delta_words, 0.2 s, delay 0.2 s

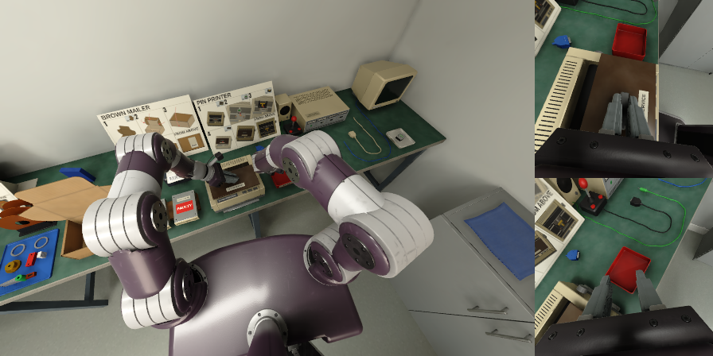R 53 673 484, 30 79 54, 87 0 -49, 40. L -151 733 449, 64 73 25, 37 0 -93, 13. Base. Camera 1729, 0 85 52, 100 0 0

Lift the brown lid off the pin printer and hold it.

R left 3 ccw 1 L left 9 up 27 near 4 ccw 2 close 13
